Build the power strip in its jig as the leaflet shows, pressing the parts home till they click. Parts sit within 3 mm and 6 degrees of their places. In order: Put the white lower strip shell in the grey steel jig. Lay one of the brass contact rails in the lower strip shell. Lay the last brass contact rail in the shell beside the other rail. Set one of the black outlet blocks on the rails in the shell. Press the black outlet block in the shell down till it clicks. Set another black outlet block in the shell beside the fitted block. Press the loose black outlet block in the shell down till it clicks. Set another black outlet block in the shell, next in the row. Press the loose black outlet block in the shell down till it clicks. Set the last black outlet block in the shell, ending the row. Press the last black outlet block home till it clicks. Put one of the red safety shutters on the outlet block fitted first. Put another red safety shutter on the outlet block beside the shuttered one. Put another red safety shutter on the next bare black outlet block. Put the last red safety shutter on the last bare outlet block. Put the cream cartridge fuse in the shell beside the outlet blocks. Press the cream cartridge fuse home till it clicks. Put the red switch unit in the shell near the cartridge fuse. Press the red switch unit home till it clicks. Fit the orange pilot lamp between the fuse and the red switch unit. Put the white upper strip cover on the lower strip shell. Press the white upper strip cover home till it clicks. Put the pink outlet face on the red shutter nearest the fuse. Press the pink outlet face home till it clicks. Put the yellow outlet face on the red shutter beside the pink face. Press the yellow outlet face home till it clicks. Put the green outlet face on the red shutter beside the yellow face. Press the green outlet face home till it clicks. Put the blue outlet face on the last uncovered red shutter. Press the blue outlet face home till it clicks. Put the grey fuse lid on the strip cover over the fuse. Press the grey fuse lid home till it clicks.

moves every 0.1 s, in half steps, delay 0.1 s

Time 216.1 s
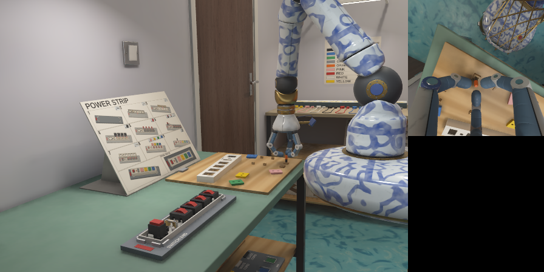C511 R569581552500600500453500412019t500482632i515509633m485509633e571450507

hold
hold
R500500500
Rt500505500i496498500m504497500
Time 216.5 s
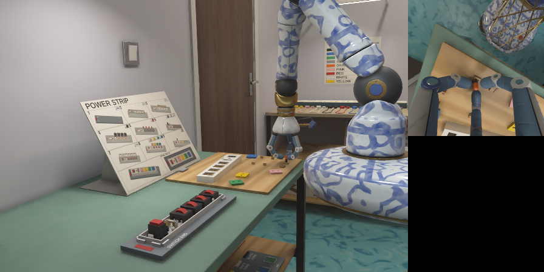C511 R569582552500600500453500412019t500482632i515509633m485509633e571451509

hold
Rt500505500i496497500m504497500
Rt500504500i496497500m505497500
Rt500504501i496497500
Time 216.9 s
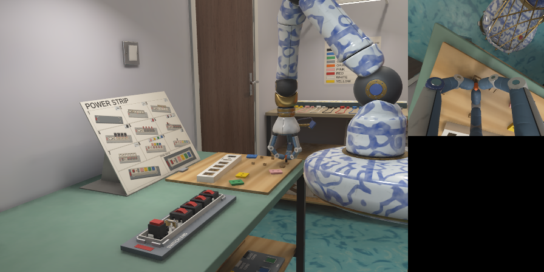C511 R569582552500600500453500412009t500488632i511506633m489506633e571451509

Rt500504501i495498500m505497500
Rt500501499i497499498m503498498
Rt500503496i493497494m507496494
Rt500506494i490494491m510494490
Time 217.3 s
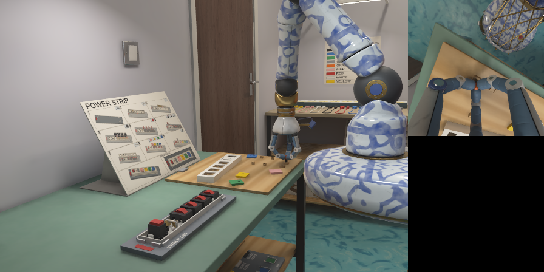C511 R569582552500600500453500412004t500490633i509505633m492505634e571451509

Rm510494491
hold
Rm510495493
R500492500
R500482500
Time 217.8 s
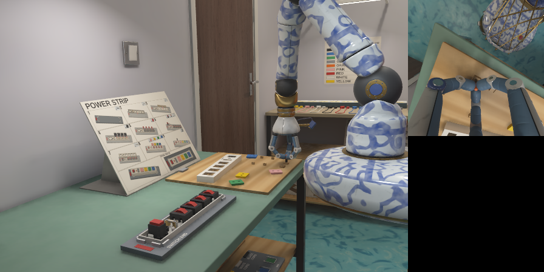C511 R569582552500600500453500412003t500490632i509505632m492504632e571451509

R500470500
R500458500
R500454500
R500460500
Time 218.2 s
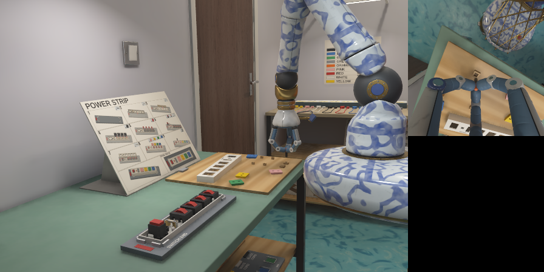C511 R569575552499600500453500412003t500490631i509505632m492504632e574448505

R500472500500500498500
hold
hold
hold
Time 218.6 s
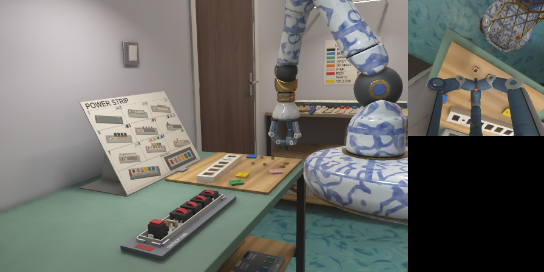C511 R569570552500600500453500412003t500490631i509505632m492504632e577445500

hold
R491492487
R480486473
R463488448
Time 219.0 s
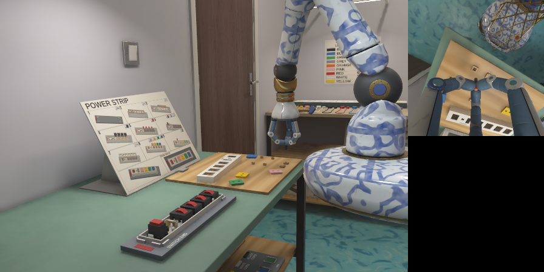C511 R567569550500600500453500412003t500490631i509505632m492504632e577444500

R446494427
R437498412
R435498410
R435500410e499496452
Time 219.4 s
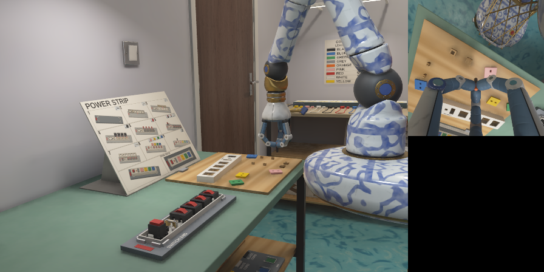C511 R556568534501600501453501412003t500490631i509505632m492504632e579442490

R435500410e495500454
R435500410e495502458
R435498410498500502500e492504459
R435500410
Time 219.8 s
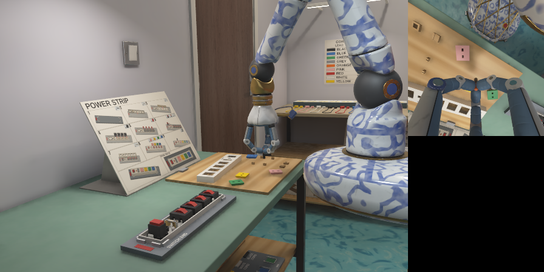C511 R542568515501600501453501412003t500490631i509505632m492504632e578442480

R433500410
R435500410
R435498410
R433500410e481518455
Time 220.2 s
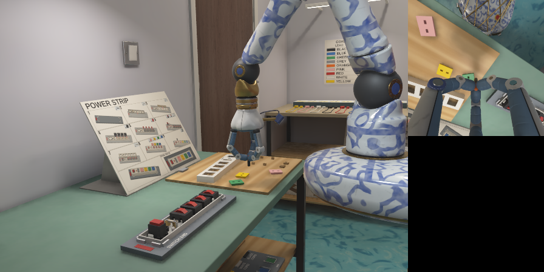C511 R529568495500600500453500412003t500490631i509505632m492504632e575444471

R433500410e479522453
R433500410498500502500e477524453
R433500410e477524455
R435500412e477528456
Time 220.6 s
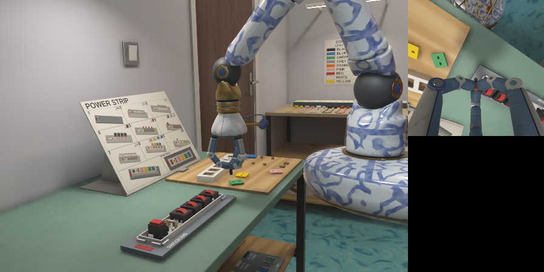C511 R516568478500600500453500412003t500490631i509505632m492504632e571448461

R433500410e477532456
R435500410498500502500e476534458
R433500410e474538460
R435500412e472542460
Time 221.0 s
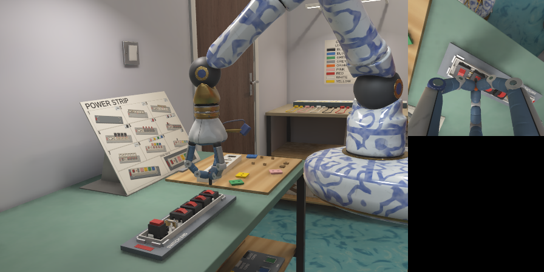C511 R501568457500600499453500412003t500490631i509505632m492504632e565455451

R435500412498500502500e470546462
R435500412e470550464
R435504414e468554468
R444512426e468554474
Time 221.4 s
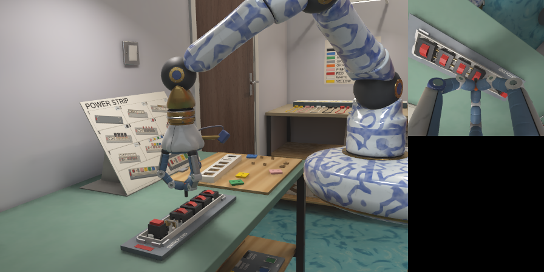C511 R487568438500600499453499412003t500490631i509505632m492504632e559465442

R455522441i491494493m510496493e471550480
R470528462e477540489
R481530481e484530493
R493528492498500502500
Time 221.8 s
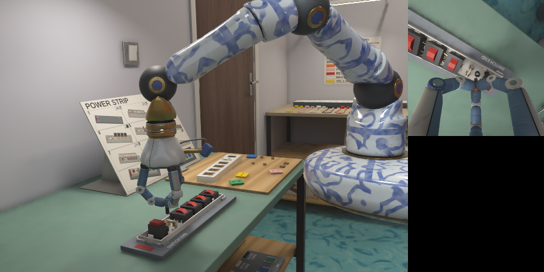C511 R479573426500600499453499412003t500490631i509504632m493504632e553476438

R498524498
hold
R500504502
hold
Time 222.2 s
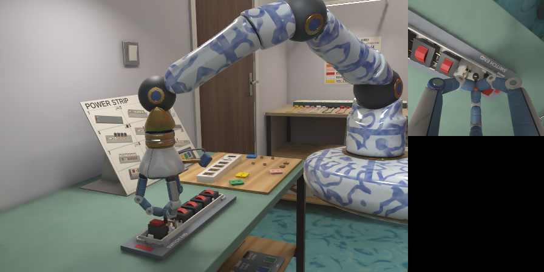C511 R478577426499600498453498412003t500490631i509504632m493504632e551479437

hold
R500504500
R500508500
R500510500
R500510500
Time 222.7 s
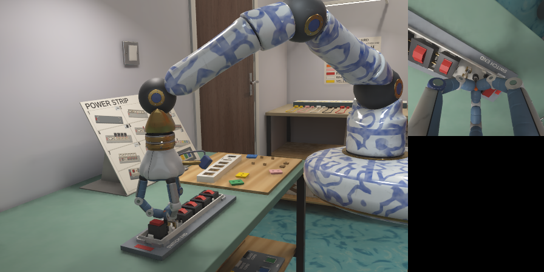C511 R478578426499600498453498412003t500490631i509504632m493504632e551480437

R500508500500500498500
R500508502
R500508502
R500504500
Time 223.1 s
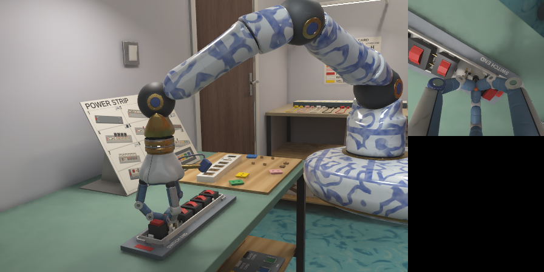C511 R478580426500600498453499412003t500490631i509504632m493504632e550481437

R500502500
hold
hold
hold
R500502500
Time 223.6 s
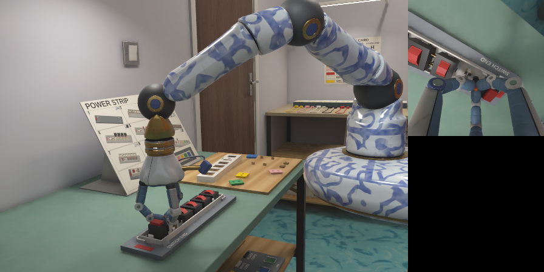C511 R478581426500600498453498412003t500490631i509504632m493504632e550482437

R500506500
R500512500
R500514500
R502514500
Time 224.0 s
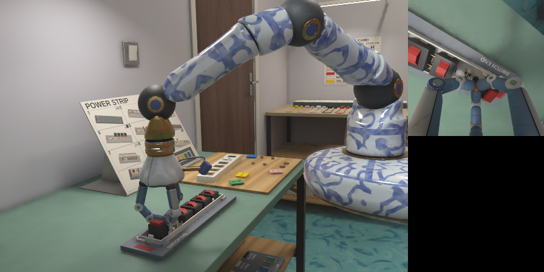C511 R478581426500600498453498412003t500490631i509504631m493504632e550482437

R502512500
R502504500
R502498500t500505497i493496496m507497496
Rt500502499i497498499m502499499
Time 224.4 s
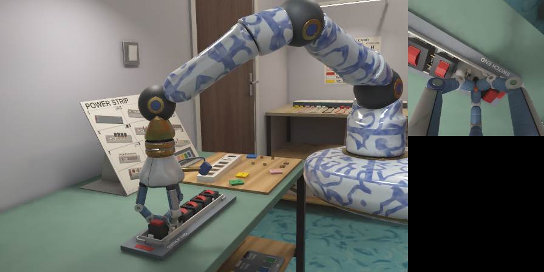C511 R478581426500600498453498412003t500490631i509504631m493504632e550482437

R500498500t500499500i500500499m500500499
Rt500498500i501501500m499500500
Rt500498499i502501499m499501499
Rt500498499m498501499
Rt500498500i502501500
Rt500499500m498501500
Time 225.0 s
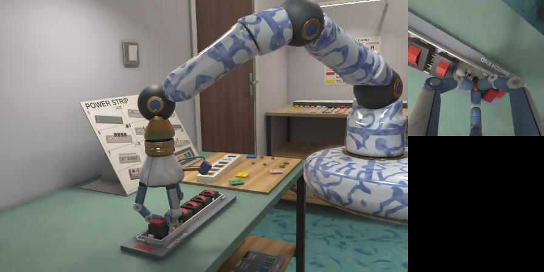C511 R478581425500600498453498412009t500487631i511505631m490505631e550482437

R502498500t500499501i501501501m497502501
R502488500i501501501
R500476500502500500500i501502501
R500464502t500499501m499501501
R500458500502500500500
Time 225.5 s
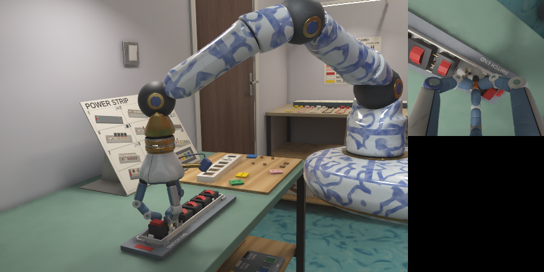C511 R478579426500600499453499412013t500486632i513507632m487507632e550481437

R500462500502500500500
R500470500
R500484500
hold
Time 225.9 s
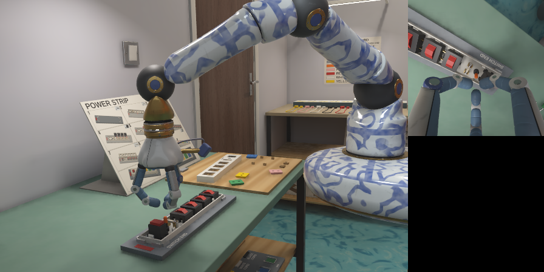C511 R478571426500600500453500412014t500485632i513508633m487508633e552477438

hold
hold
hold
R505492514t500494500i505503500m495503500
R510486533t500488501i510505500m490506500e510480505
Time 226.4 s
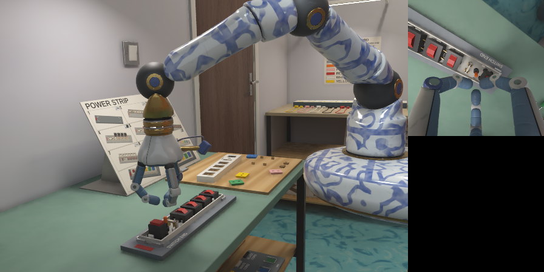C511 R478571426500600500453500412014t500485632i513508633m487508633e552477438

R516486561500508500500t500484501i514508500m486508500
R521494583500518500500t500485505i515509507m485509507
R526496600500530500500t500484511i513507511m487507511
R528498604502540500500t500485512i515509512m485509512
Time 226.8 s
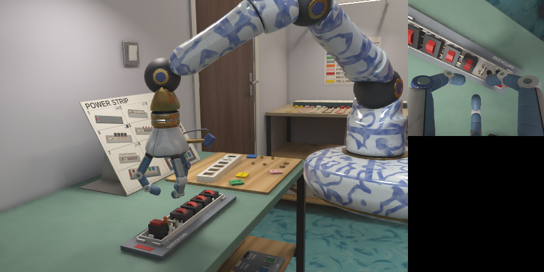C511 R481569437500600500447499415046t500469634i526515634m474515634e555471441

R530498606502544498500t500486508i514508508m486508508e509476525
R530498604500544498500e505482524
R528500606500544498500i505503501m495503501
R528500604502544500500
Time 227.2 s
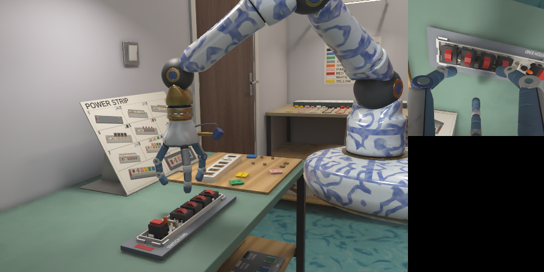C511 R487568460500600500424499435083t500451647i543525647m457525647e556465447

R528500606502544500500t500498500
R528498604502544500500t500498500
R530500606500544498500e488496529
R530500606500544498500
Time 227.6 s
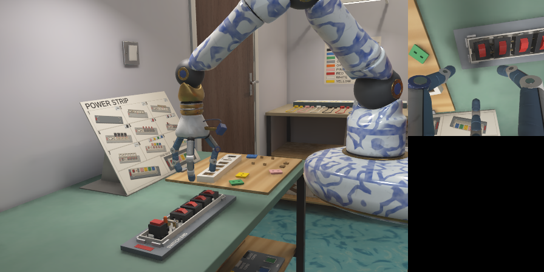C511 R493568482499600500407499463088t500449647i545526647m455526647e556461455

R528500604500544500500
R528500604502546500500
R528498604502544498500e482510535
R528500604500544498500e478514539
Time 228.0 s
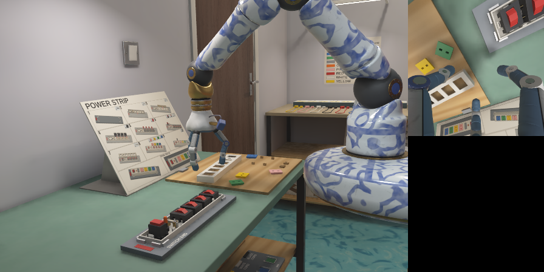C511 R499568504500600500400500495088t500448647i545526647m455526647e553461463

R528500606500544500500e477514545
R528500606502544500500e477514547
R526504598502534500500e479518547
R523512586502524500500e479520547
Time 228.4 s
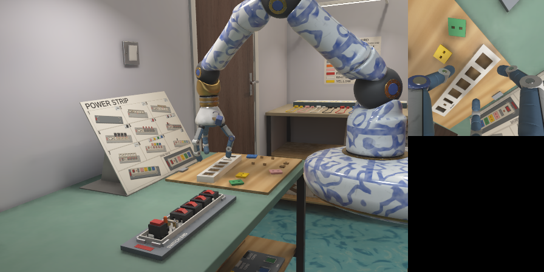C511 R505568527500600500404500527088t500448647i545526647m455526647e548464472

R518522565e481520541
R511528545500504500500e484518531
R507530522
R504524508
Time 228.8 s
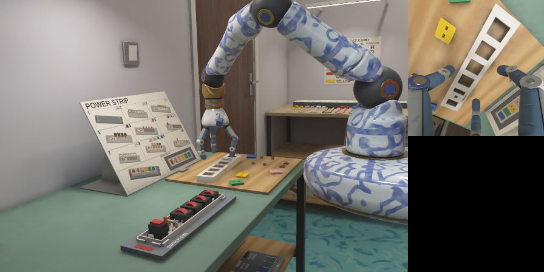C511 R509573541501600500407501538088t500448647i545526647m455526647e544468481

R502514502
hold
hold
hold
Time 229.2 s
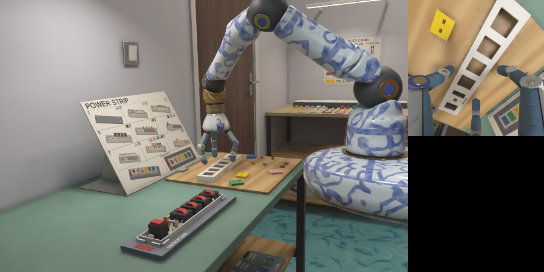C511 R509576542500600500407501538088t500448647i545526647m455526647e543470483

hold
R500510498
R500520498500500502500
R500524500
R500524500
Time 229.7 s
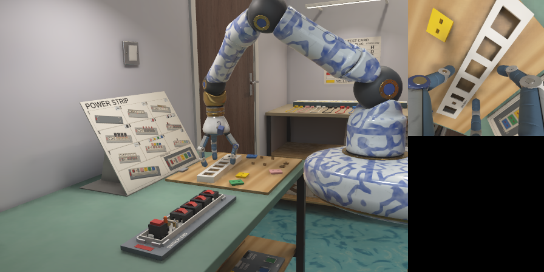C511 R509579542500600500407500538088t500448647i545526647m455526647e542471483

R500522500
R500516500
R500508500
hold
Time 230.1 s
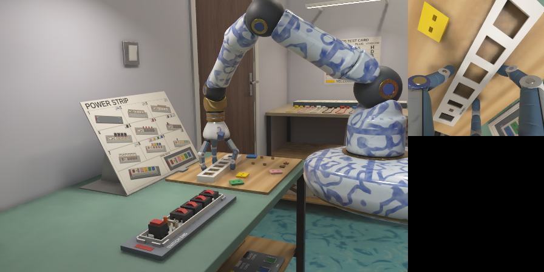C511 R509583542500600500407500538088t500448647i545526647m455526647e541473484

R502500500
Rt500502500i498499500m502499500
Rt500508500i493496500m507496500
Rt500512495i490494495m510494495
Rt500502500i497498500m503498500
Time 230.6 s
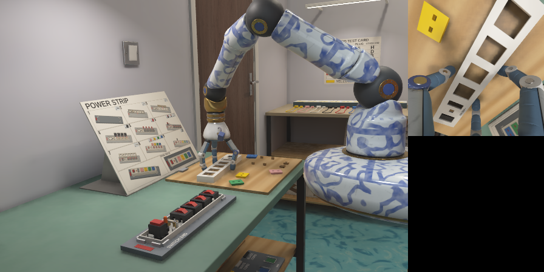C511 R509583542500600500407500538083t500451647i543525647m457525647e541473484

Rt500506500i492495500m507495500
Rt500513500i486491499m514491499
Rt500517497i482488496m518489496
Ri486489496m514489496
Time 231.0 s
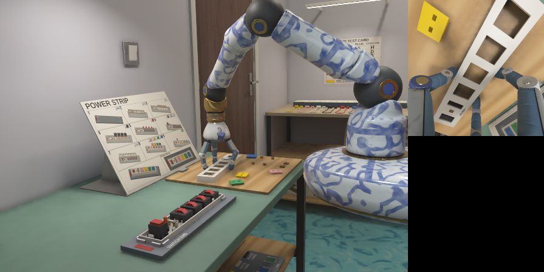C511 R509583542500600500407500538070t500454646i536522646m464522646e541473484

R500498500t500520495i489487496m511487496
R500488500t500520496i494487498m506487498
R500474500t500519496i496487498m504487498
R500460500i490489496m510489496
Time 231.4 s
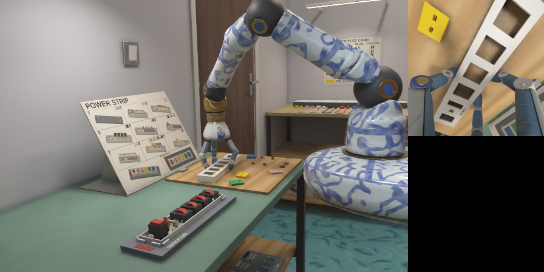C511 R509582542500600500407500538060t500455646i528521645m472521645e541472484

R500454500e513482487
R500456500
R500466500
R500480502
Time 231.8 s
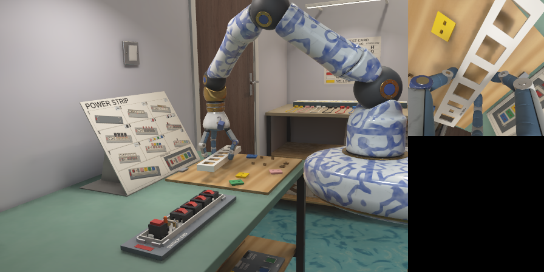C511 R509574542499600500407499538060t500455646i528521645m473521645e544468482

hold
hold
hold
R499492484
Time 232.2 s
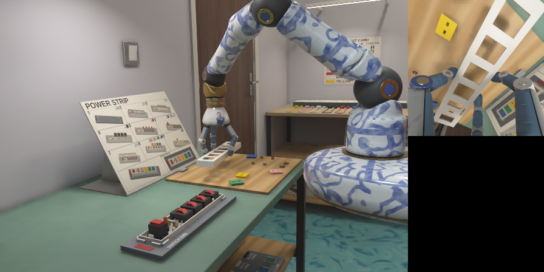C511 R509571542500600500407500538060t500455646i528521645m473521645e545467482

R496486466500496500500
R494488440500476500500
R491494421500456500500
R491498419500440498500e524476463
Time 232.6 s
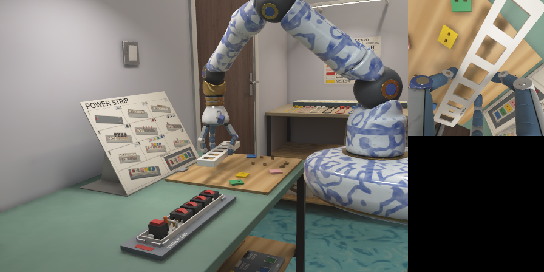C511 R508569535499600500405499531060t500455646i527521645m473521645e547464478

R493498425500432498500e522480469
R490498427498426500500e523480477
R492498429498426500500
R492498429500428498500
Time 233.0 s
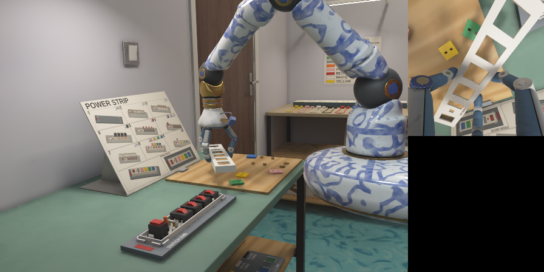C511 R506569519500600500401500483060t500455646i527521645m473521645e553459471

R492500429500428498500
R492500429500428500500
R492498429498428500500
R492498429498428500500e517490485
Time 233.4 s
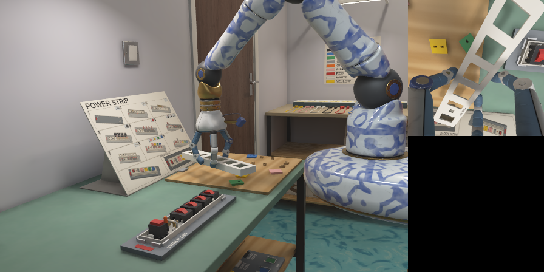C511 R505569504500600501424500435060t500455646i527521645m473521645e557456468

R492500429500428500500
R492500429500428500500
R492498429500428500500
R490498429500428500500
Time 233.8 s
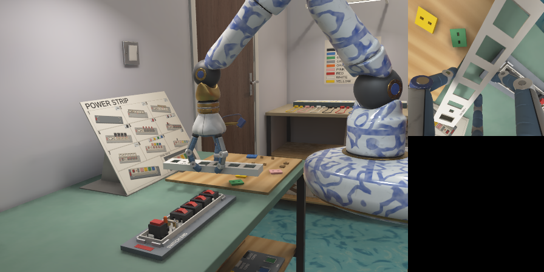C511 R503569488500600501468500405060t500455646i527521645m473521645e561454465

R492500429498430500500
R492500429498428500500e505500486
R492498431500428502500
R492498429500428502500
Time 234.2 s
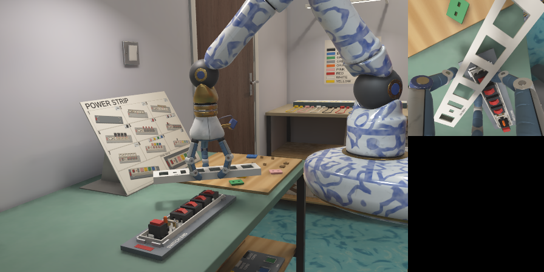C511 R501569473500600500521500402060t500455646i527521645m473521645e562453463

R492498429498428500500
R490500429498428500500
R492500429500432500500
R492500429500444502500
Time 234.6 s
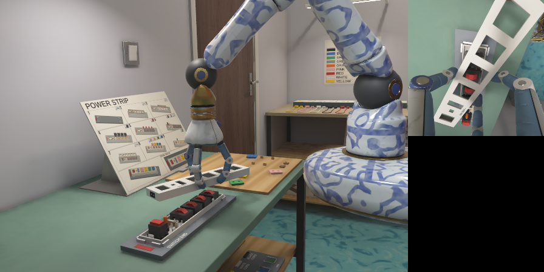C511 R499569458499600500568500427060t500455646i527521645m473521645e562454462

R492502431498458502500e495512476
R493504443498478500500e494512474
R495506456500492500500e493512478
R498512472
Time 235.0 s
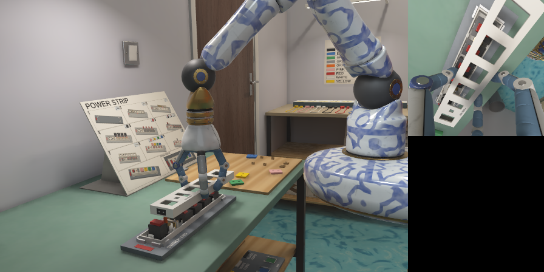C511 R498569444499600499588501452060t500455646i527521645m473521645e561456457

R499514484
R500508492
R500502498
hold
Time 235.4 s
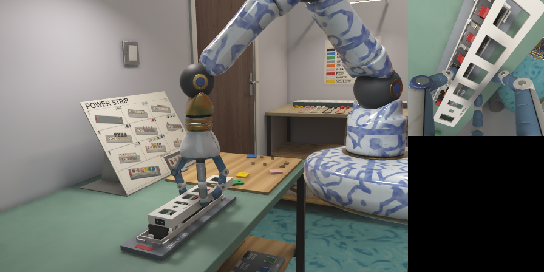C511 R497572440499600500588501452060t500455646i527521645m473521645e560458455

hold
R488500507
R473502514
R469510518
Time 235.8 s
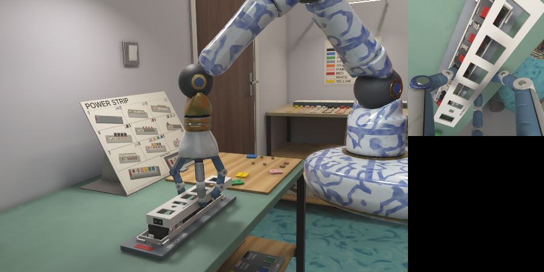C511 R496572441499600500588501452060t500455646i527521645m473521645e559458455

R475518515500500502500
R486522507
R496524502
R500522500
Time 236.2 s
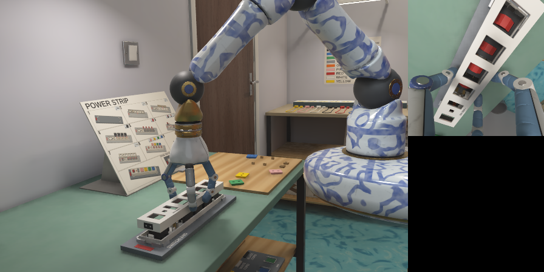C511 R491576443498600499588501452060t500455646i527521645m473521645e555462456

R500518500
R500510502
R500504500
hold
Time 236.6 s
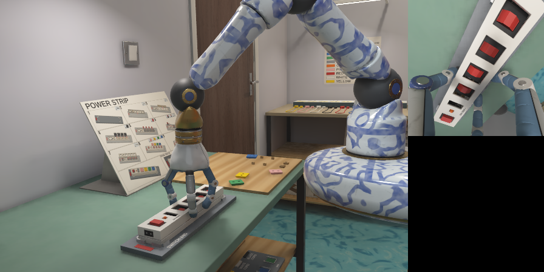C511 R491579443498600499588502452060t500455647i527521645m473521645e553464455

hold
Rt500509499i495494499m505494499
Rt500500499i500500501m500500501
Rt500499500i501500501m499500501
Rt500499500i502500501m499500501
Rt500499500i502501500m498501500
Rt500498500i503501500m497501500
Rt500498500i503501500m497501500
hold
Rt500501500
Rt500501500i506501501m494501501
Ri508501501m492501501
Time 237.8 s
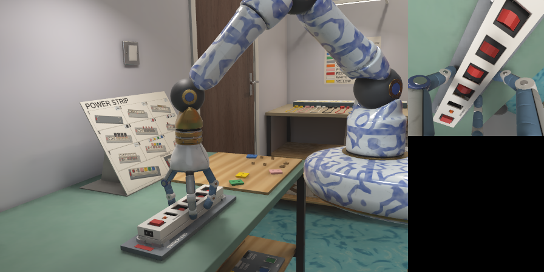C511 R491579443498600499588502452069t500450646i531524646m469524646e553464455

Ri509501500m491501500
hold
Ri504500500m496500500
hold
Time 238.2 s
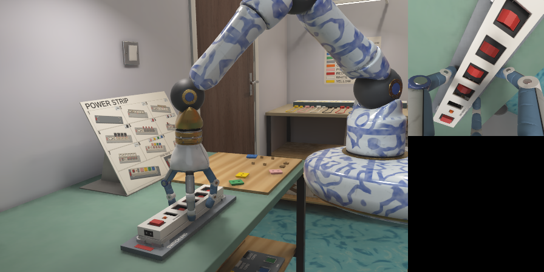C511 R491579443498600499588502452079t500451646i540524646m460524647e553464455

hold
R500494500m499500500
R500484502500498498500
R502476502
R502476500
